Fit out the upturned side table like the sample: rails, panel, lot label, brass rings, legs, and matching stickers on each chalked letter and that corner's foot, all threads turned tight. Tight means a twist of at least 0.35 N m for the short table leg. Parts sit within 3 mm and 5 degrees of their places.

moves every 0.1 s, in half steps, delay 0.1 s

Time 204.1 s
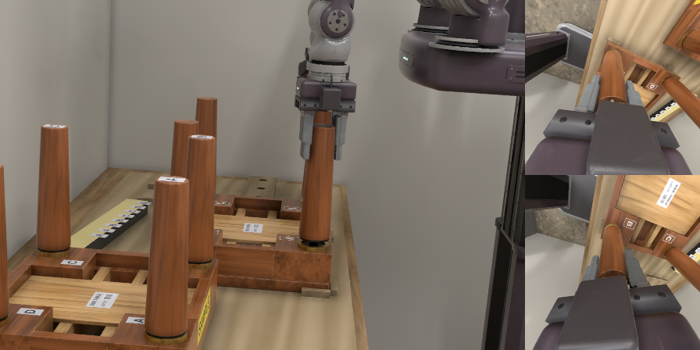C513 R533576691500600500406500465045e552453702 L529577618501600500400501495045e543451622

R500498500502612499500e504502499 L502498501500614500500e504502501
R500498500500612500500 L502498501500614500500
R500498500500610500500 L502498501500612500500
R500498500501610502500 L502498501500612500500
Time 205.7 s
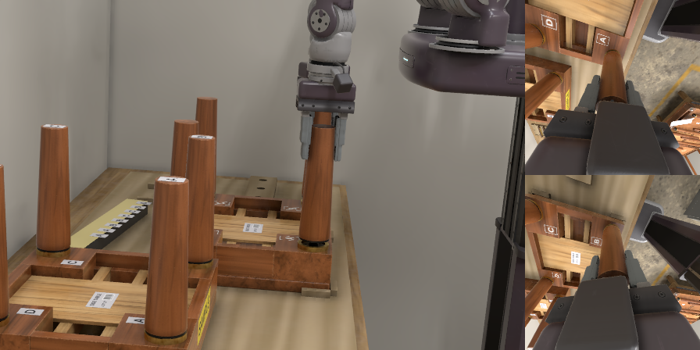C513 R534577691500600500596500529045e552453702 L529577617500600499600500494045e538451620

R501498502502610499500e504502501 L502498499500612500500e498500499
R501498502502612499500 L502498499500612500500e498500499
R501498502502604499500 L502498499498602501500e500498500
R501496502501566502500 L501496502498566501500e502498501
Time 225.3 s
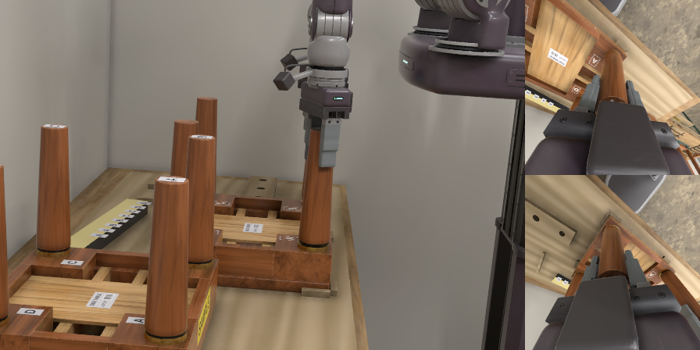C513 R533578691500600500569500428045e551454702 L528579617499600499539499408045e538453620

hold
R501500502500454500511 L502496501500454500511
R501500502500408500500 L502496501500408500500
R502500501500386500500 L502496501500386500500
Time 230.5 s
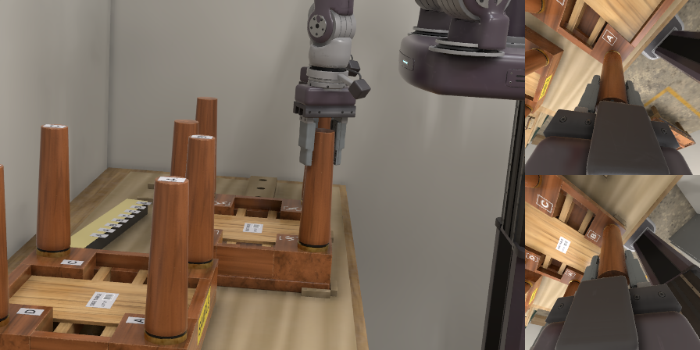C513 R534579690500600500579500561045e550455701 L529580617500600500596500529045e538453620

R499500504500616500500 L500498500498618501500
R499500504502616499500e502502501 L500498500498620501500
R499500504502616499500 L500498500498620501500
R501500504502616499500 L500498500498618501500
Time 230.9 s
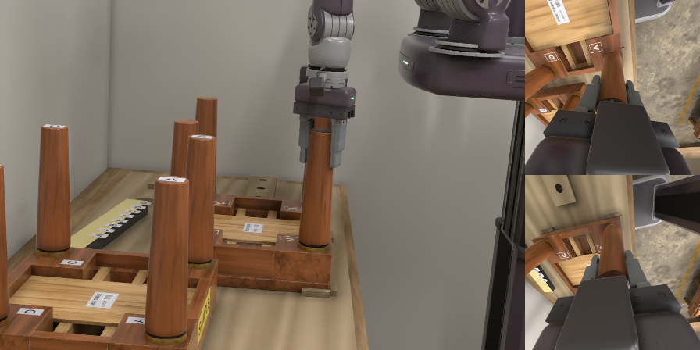C513 R534579690500600500598500482045e550455701 L529580617500600499586500448045e538453620

R501500504500608500500 L500498500500610500500
R501500504500570500500 L500498500500570500500
L500496500500528500500
R501500504502506499500
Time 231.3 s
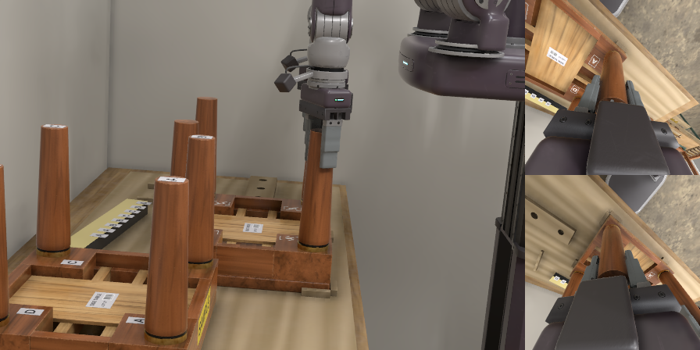C513 R533579691500600499570500429045e550455701 L529580617500600499540499408045e538453620

hold
hold
R501498504500458500511
R503498503500414500500 L500496500499494502511
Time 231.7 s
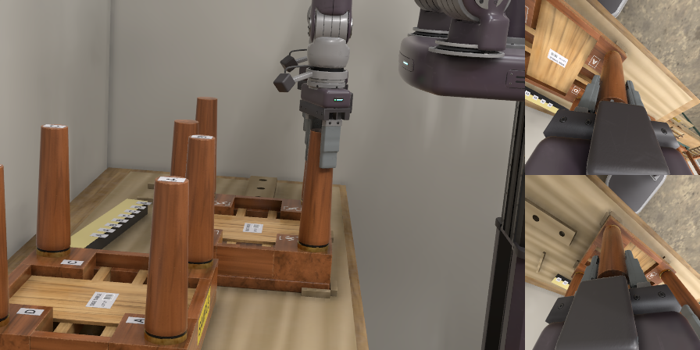C513 R533579691500600500571500430047e550455701 L529580617500600499539499408045e537453620

R502498501498394501500 L500496500499456502500
R502498501498394501500 L502496501501412502500
R502498501500394500500 L502498501500390500500
R502500501500394500500 L502498501500386500500
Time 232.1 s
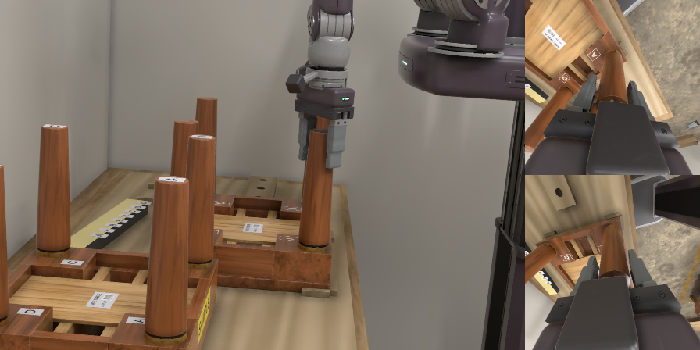C513 R533579691500600500600500497056e550455701 L528579617499600499573500432056e539453620

R502500501500396500500 L501498502500386500500
R502498501500396500500 L501498502500386500500
R502498501500394500500 L502498501500388500500
R502498501499394498500 L502498501501388502500
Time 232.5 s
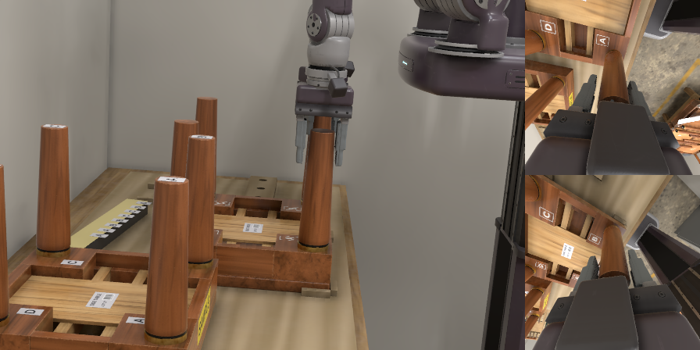C513 R533579691500600500574500567056e550455701 L528579617500600499600500508056e538453620

R502498501499394498500 L502498499501388502500
R503500503498394501500 L502500499500386500500
R503500503498394501500 L502500499500388500500
R502498501500394500500 L501498502501388502500
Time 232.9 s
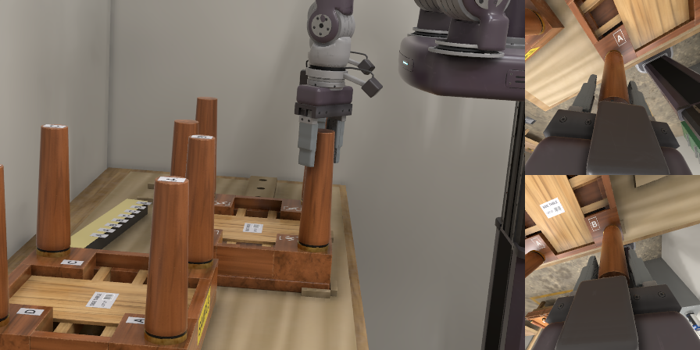C513 R533579691500600500507500600056e549454701 L528580617500600499562501578056e539453620

R502498501500394500500 L502498501501388502500
R502498501500394500500 L502498501501386502500
R502500501500394500500 L502498499501388502500
R502500501500394500500 L502498501501388502500
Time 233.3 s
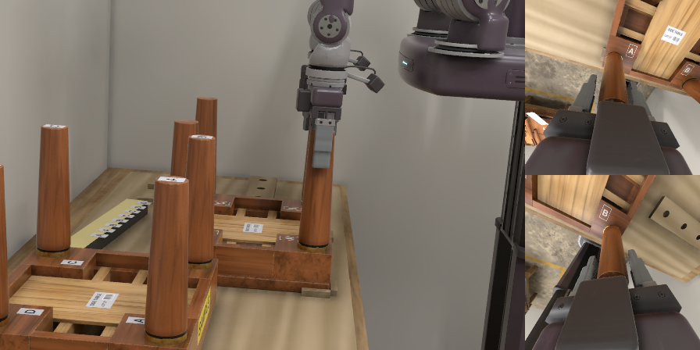C513 R533579691500600500436500577056e550454701 L528579617499600499485501599056e541453621

R502498501500394500500 L504500501502388501500
R501498502500394500500 L502500501502388501500
R501498502500394500500 L502498501502386501500
R502498501500408500474 L502498501500400500474
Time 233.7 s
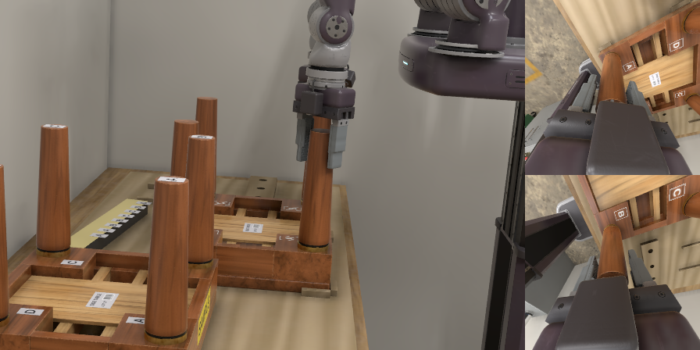C513 R533579691500600500401500511056e549454700 L528580617499600499417500556056e543454621

R502500501500482500500 L502500501498476501500
R503500503500562500500e508504506 L502500501498558501500e503502503
R501500502499606502500 L499498502500604500500
R501500502501614502500 L501498502499612498500
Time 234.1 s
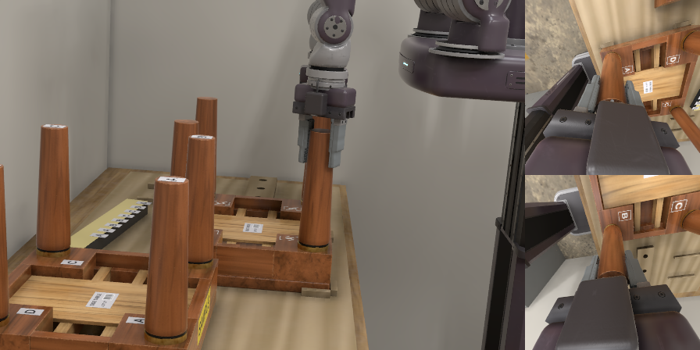C513 R534579691500600500401500513045e549455701 L529580617499600499416500555045e544454622

R501500502501616502500 L501498502498614499500
R501500502501614502500 L502498501498612499500
R501500502501614502500 L504498499499612498500
R501500502501614502500 L504498499497612497500
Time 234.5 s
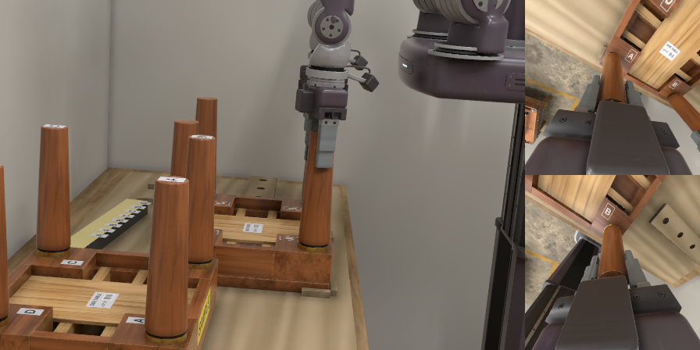C513 R534579691500600500442500582045e550455701 L528580617498600499482501598045e540453621

R501500502501614502500 L504498499497612497500
R501500502501614502500 L503498497498612499500
R501500502500614500500 L505498497498612499500
R501500502500614500500 L503498495496612499500
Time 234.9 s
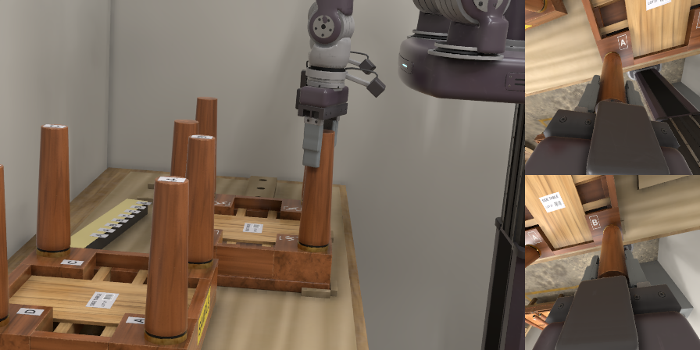C513 R534579691500600500520500598045e550455701 L528580618499600500558501582045e539453620

R501500502502614499500 L503498495496610499500
R501500502502614501500 L502498493496610499500
R501500502502614501500 L502498493496612501500
R501500502502614499500 L500498494498612501500
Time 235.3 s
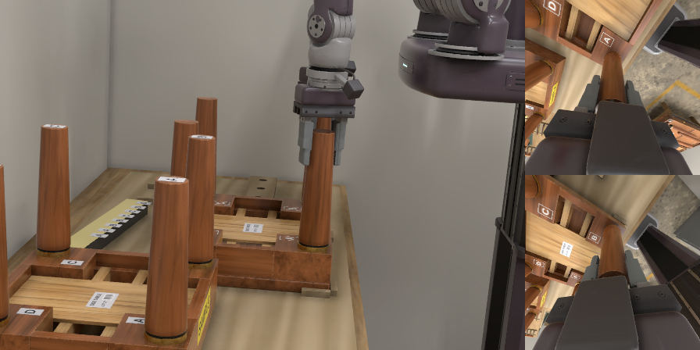C513 R534579691500600499585501553045e550455701 L529580618500600500599500516045e538453620

R501500502502614499500 L500498494498610501500
R501500502502614499500 L498498494498612501500
R500500500502616499500 L498498494498614501500
R500500500501612502500 L499498498499610502500
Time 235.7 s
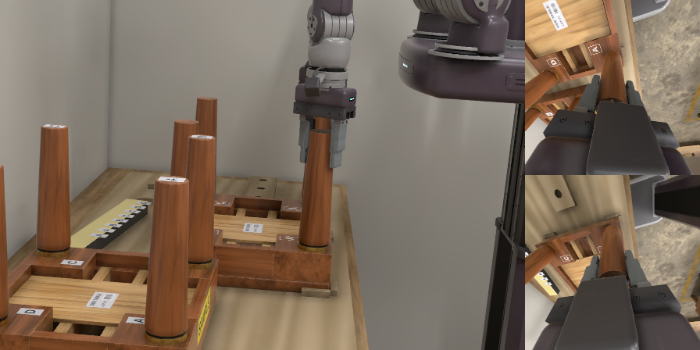C513 R534579691500600500597500476046e550455701 L529580617500600499581499442045e538453620

R500500500501582502500 L502498499499580502500
R501500502499548502500 L502498501500546500500
R501500502500526500500 L504498501500528500500
R501500502500518500500 L502498501500518500500
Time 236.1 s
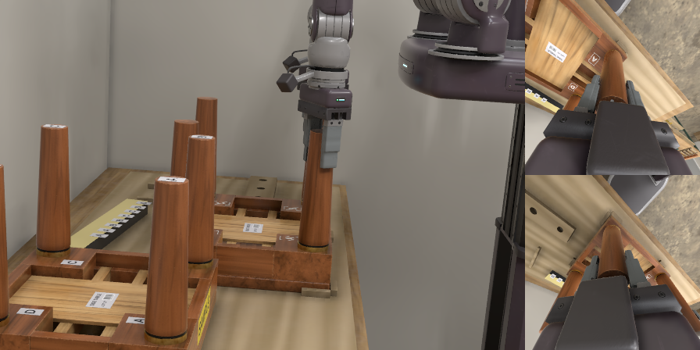C513 R534579691500600500574500433045e550455701 L528580617499600499545499411045e538453620

R501500502 L502500501500510500500
hold
hold
R501500502500504500513 L502500501500504500513
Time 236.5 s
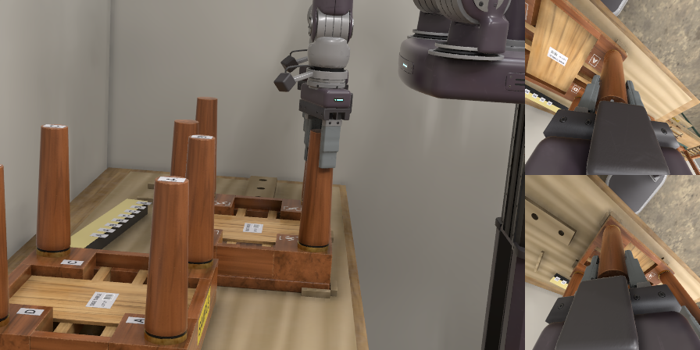C513 R533579691500600500571500429045e550455701 L528580617499600499540499408045e538453620

hold
L502498501
hold
R505498503501476502500 L504498499494500500500
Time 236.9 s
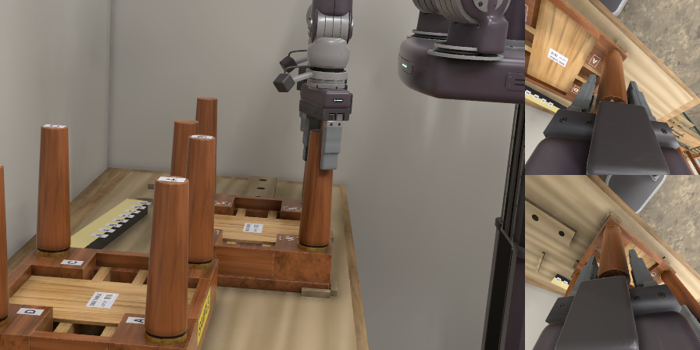C513 R533579691500600500570500428058e550455701 L528580617499600499539499408058e538453620

R505498503500434500500 L503498497485500500500
R504498501500402500500 L501498496485480500500
R502498501498390501500 L502498499492442500500
R502492501498386501500 L502498501496412499500
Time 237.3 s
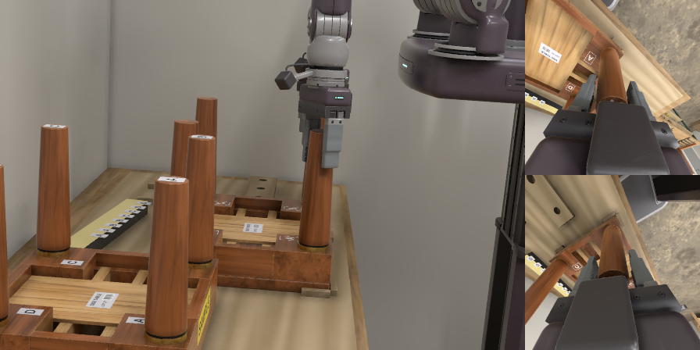C513 R534579691500600500596500471058e550455701 L528580616500600491548493413058e538453623

R502480501500388500500 L502498501498402501500
R502464501500388500500 L502498501501402502500
R502446501500388500500 L502498501501402502500
R502436501499388498500 L502498501498404501500
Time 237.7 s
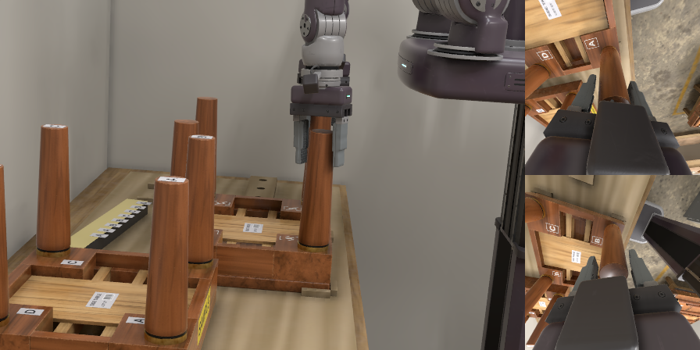C513 R534574691500600500587500549058e552452702 L528580616505600493593493464058e535453622

R502432501499388498500 L503498503498404501500
R502448501500412500500 L501498504498404501500
R502474501500454500500 L501500502499402502500
L502494499499404502500
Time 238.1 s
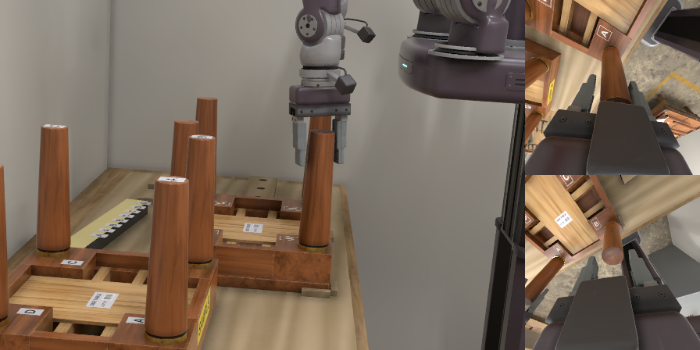C513 R534562691499600500535500593058e560443707 L529580617508600497594494534058e532453620

L502482499498404501500e514484490
R502498501e499502498 L502464501500424500500e533472500
L503446505502460499500
L505436505500488500500
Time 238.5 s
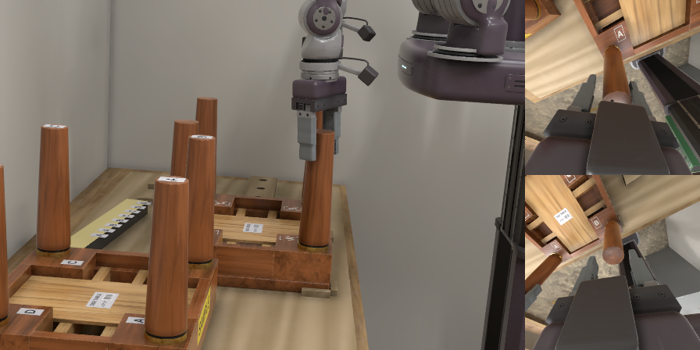C513 R533562691500600500534500594058e560442707 L529575617508600501559494581058e535450619

L505432503
L485440506498490507503
L449452510495472522500
L418468511494462524503
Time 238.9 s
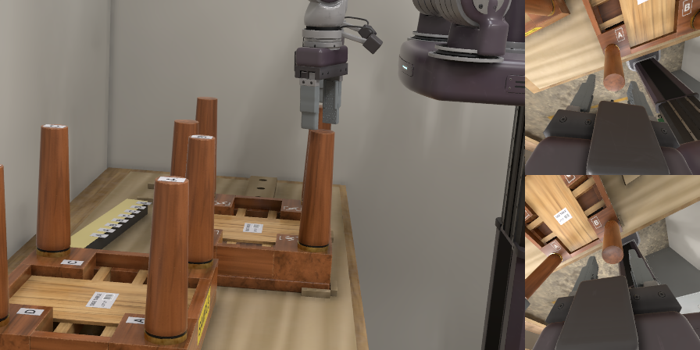C513 R534562691500600500534500594058e560442707 L527562618504600501553498585061e546439623

L401482510497462513500
L395492509501466502500
L392494506502468499500
L394494505502470499500
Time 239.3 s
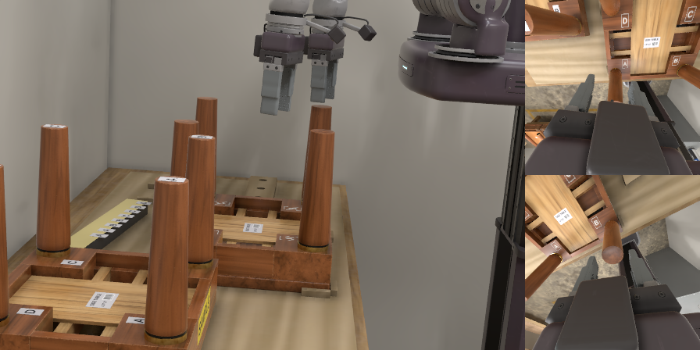C513 R534562691500600500534500594058e560442707 L506559619496600498529503596063e544440626

L393494504502470501500
L396494505502470501500
L396492505502468501500
L408496506500470500500
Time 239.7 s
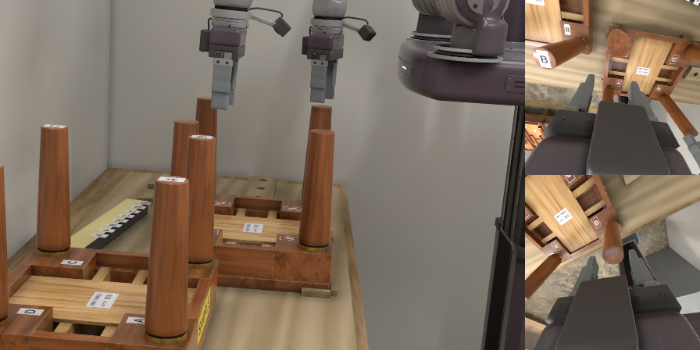C513 R534562691500600500534500594058e560442707 L483557620497600499507501600063e535448627

L433500503499472496500
L461508502501478496500
L484512502
L498512501
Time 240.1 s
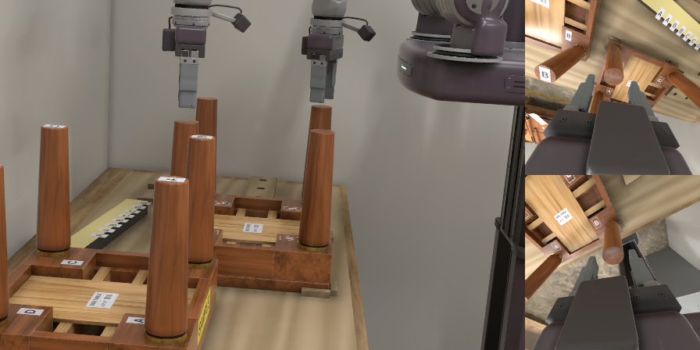C513 R533562691500600500534500594058e560442707 L470558621500600499489501599063e526458628

L504510501
L504506501
hold
L501500502
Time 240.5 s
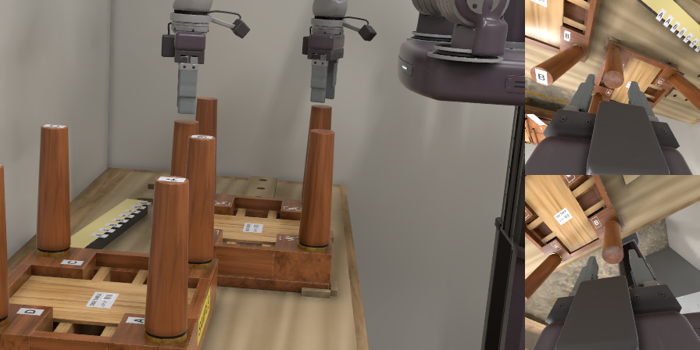C513 R534562691500600500534500594058e560442707 L471560621500600499489501599063e525459627

hold
hold
hold
L505514505
L508532506502500499500
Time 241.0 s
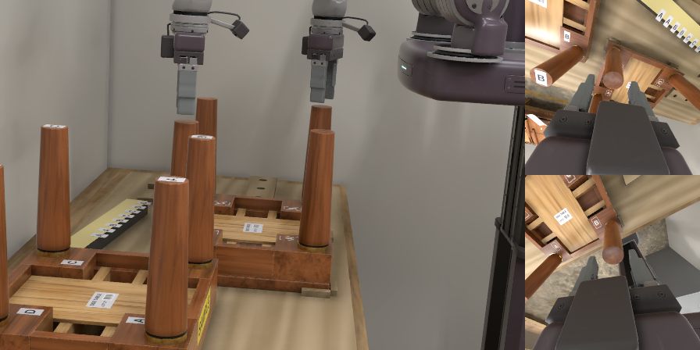C513 R534562691500600500534500594058e560442707 L470561621500600499489501599063e525460627

L505552505
L502562501500500500495
L502564501
L502556501500500500500
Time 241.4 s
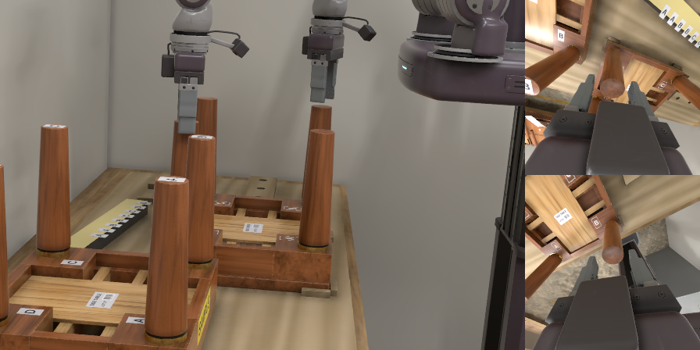C513 R534562691500600500534500594058e560442707 L471571621500600500489500599059e522465627

L502538501
L502518501
L502506501
hold
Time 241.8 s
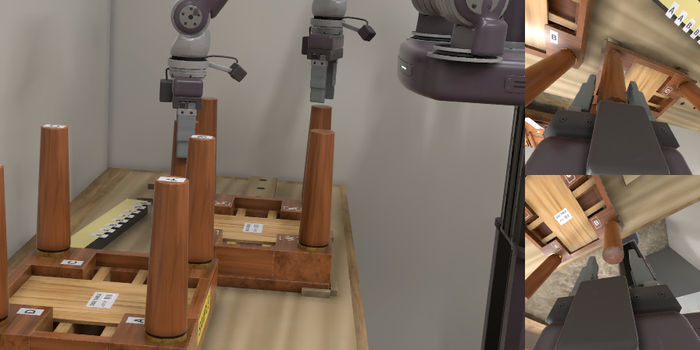C513 R534562691500600500534500594058e560442707 L471580621500600500489500599058e519471627

hold
L502496501500500500472
hold
L502498501
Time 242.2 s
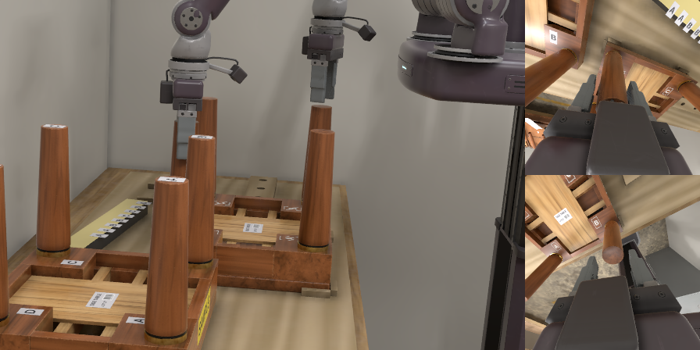C513 R534562691500600500534500594058e560442707 L471580621500600500489500599053e518472627

hold
L502498499500504500500
L502498499500530500500
L502498499498562501500
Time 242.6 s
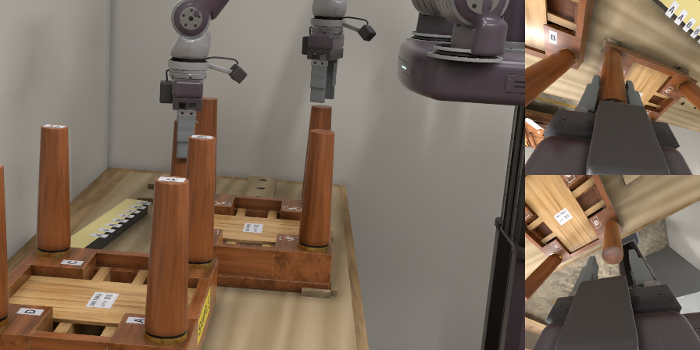C513 R534562691500600500534500594058e560442707 L471580622501600500491500600045e518472627

L504498499498586501500
L504498499498594501500
L504498499500588500500
L504498499500576500500
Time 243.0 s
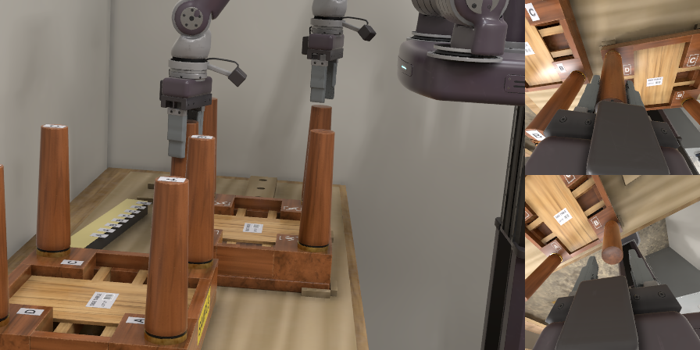C513 R534562691500600500534500594058e560442707 L471580622500600500547500588046e519471627

L502500499500558500500
L500500500498542501500
L500500500498528501500
L500500500500518500500
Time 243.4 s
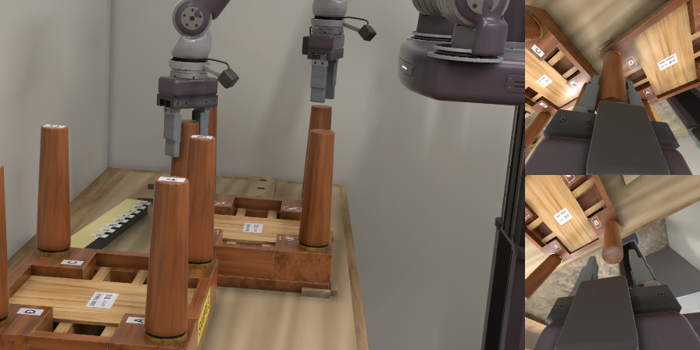C513 R534562691500600500534500594058e560442707 L471580622500600500575500566045e519472627

L502498499500512500500
hold
hold
hold
R460490519504480507493 L502498499498502501513
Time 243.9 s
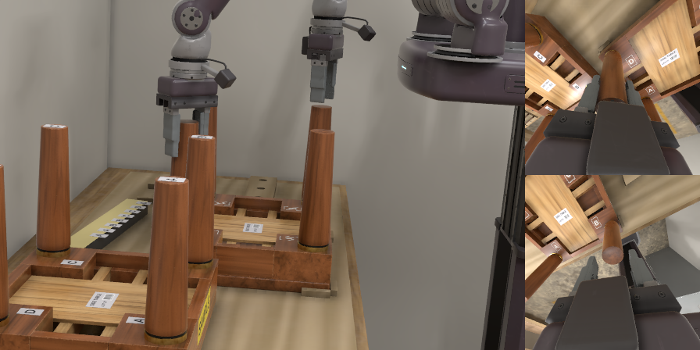C513 R534562691500600500534500594058e560442707 L471580622500600500579500562045e519471627

R416482535506460513485
R392486539507456519500 L500498500
R385494535508460523492 L501496502
R385496533509462525500 L502486501500496500500
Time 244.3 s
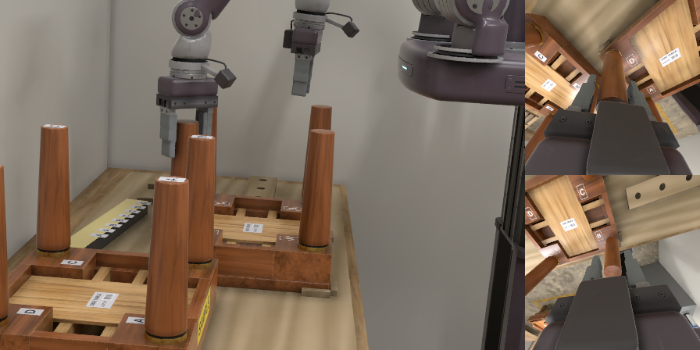C513 R520560696492600502514499599043e556443710 L471580621500600499579500561058e519472627

R385492533508460529491 L505472503500490500500
R386486537505454536500 L505454503500488500500
R389482540502450539492 L505438503500488500500
R389486542503442541500 L503432503500486500500
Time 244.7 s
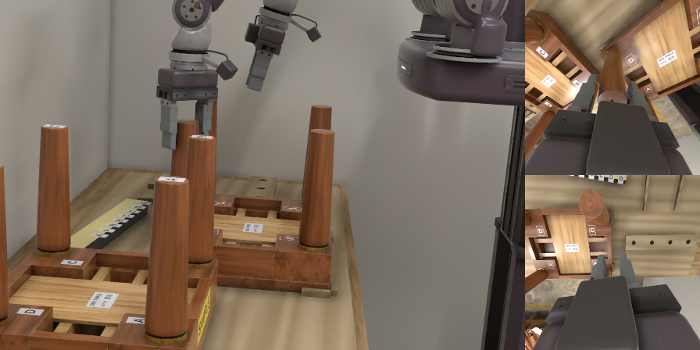C513 R495559702472596502485494599026e550447714 L471575621500600499576500566058e520468627

R389494542505436542500 L501434504500492500467
R394514538509432541500 L500454500496520501500
R401534531512432538500 L497476495492550500460
R413560521515440533500 L494488493488564501475
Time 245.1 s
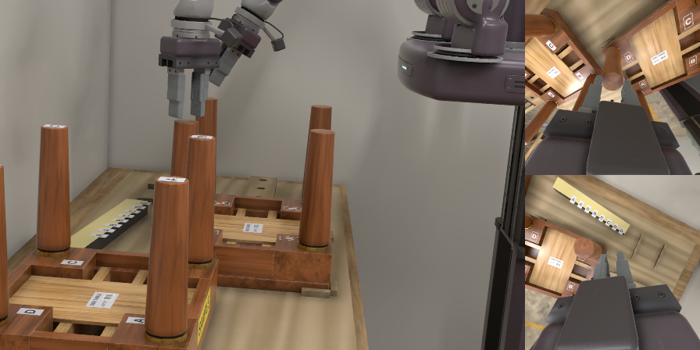C513 R473559710450585487447482583018e541452723 L471562622499600499575501566025e525460628

R428578511516448529500 L490488492488568501500
R443590503517458524500 L492486492488568501500
R455596495518464522500e452608505 L492486492488564501500
R462600489520470520500 L495490495490552501500
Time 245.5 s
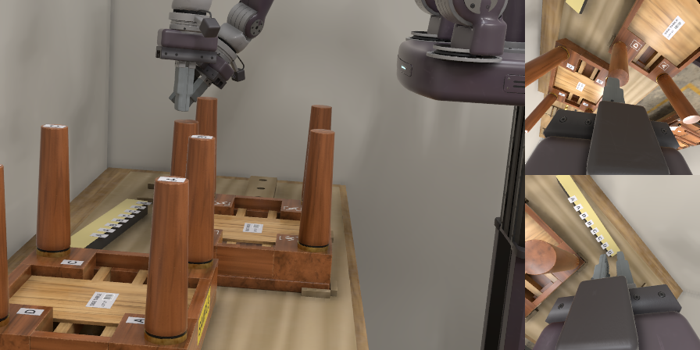C513 R457574713441577475426462555018e529472728 L468560620496600491597506523000e525459629

R467604486519474518500 L497492497494538502500
R473606482517478518500 L499496498496520501500
R478606481516478521500
R486606477514478523500
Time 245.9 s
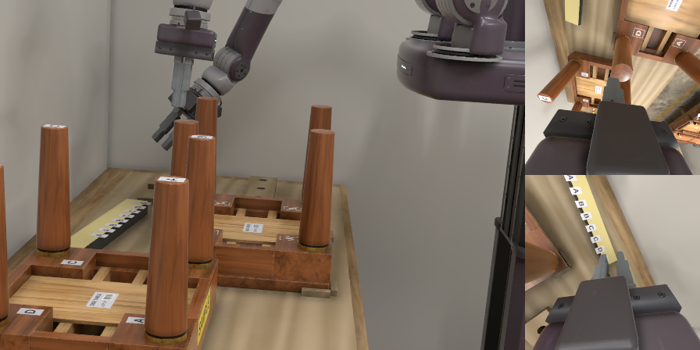C513 R449596710438573472422447533018e522495727 L467559619493599488600507494000e526458630

R491600475513480526500 L502496501
R497582480509482527500
R503556487504486524500
R505532495502492516500
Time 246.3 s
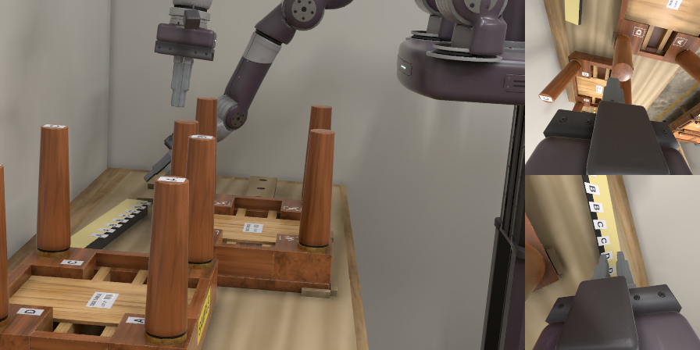C513 R446617705431565469429432517018e523521726 L467559619493599487600507494000e526458630

R504516499
R502508499
hold
R502502499
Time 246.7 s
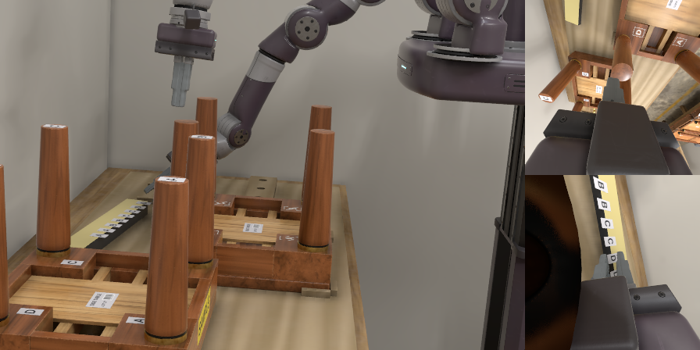C513 R446622704428560467433427514018e525528726 L467559619493599487600507494000e526458630

hold
hold
hold
hold
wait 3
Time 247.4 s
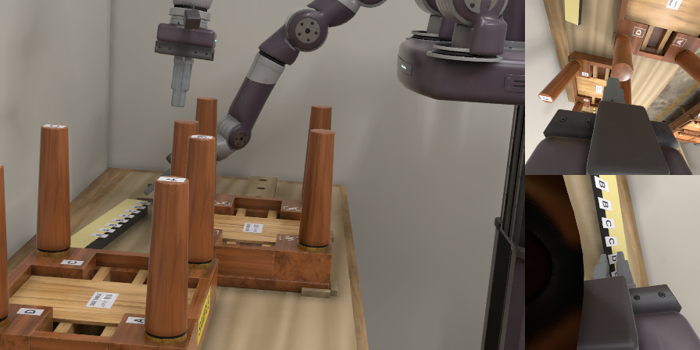C513 R446622704428560467433427514018e526529726 L467559619493599487600507494000e526458630

hold
R497508505
R492518508498498501500
R488520509
R487514506
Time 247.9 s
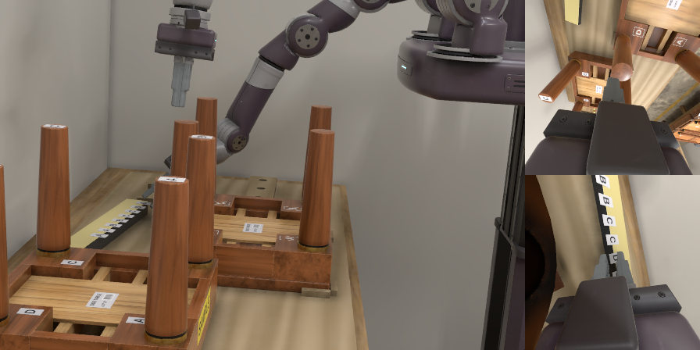C513 R444625705428560466433427514018e526532727 L467559619493599487600507494000e526458630

R490510503
R494506502
R496496501
R499490502
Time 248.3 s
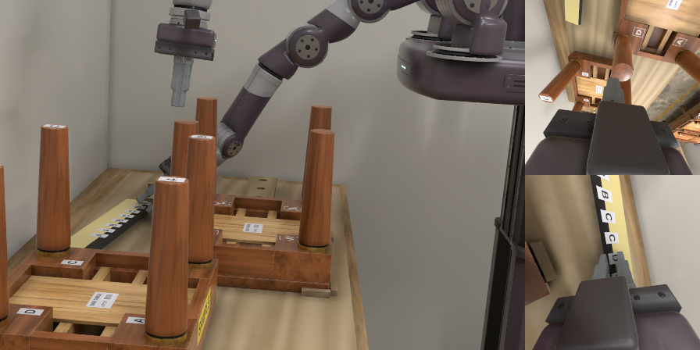C513 R442627706428560466433427514018e527538727 L467559619493599487600507494000e526458630

R499484502
R496480501
R498480501
R498484501
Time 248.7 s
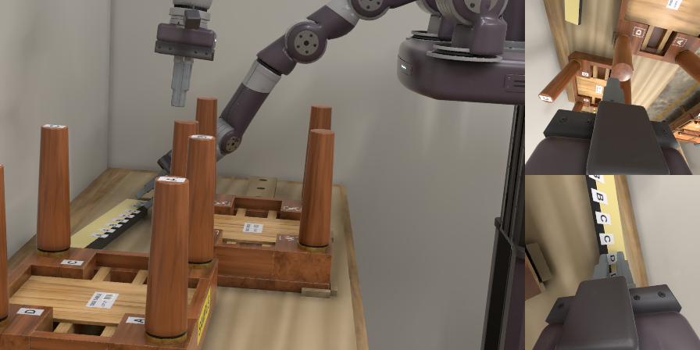C513 R441624706428560466433427514018e526536727 L467559619493599487600507494000e526458630

R502492501
hold
hold
R502496499501500502482
